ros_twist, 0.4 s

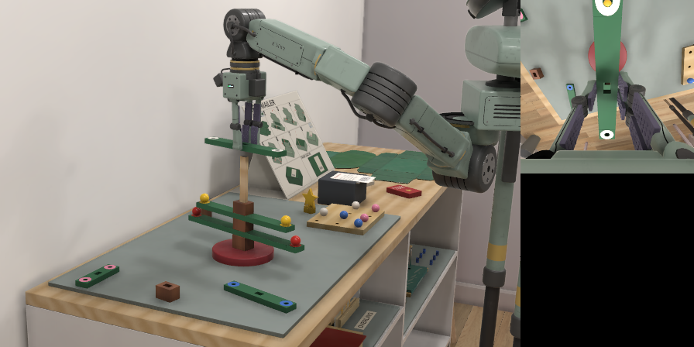R 707 41 274, -1 1 -100, -61 -79 0, 29. Base. Camera 542 1618 585, 8 -97 -24, -100 -9 2

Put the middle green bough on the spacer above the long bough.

twist: {linear: {x: 0.000, y: 0.000, z: -0.023}, angular: {x: 0.00, y: 0.00, z: 0.00}}
gripper: {position: 0.020}
cmd_vel: {linear: {x: 0.000, y: 0.000}, angular: {z: 0.000}}
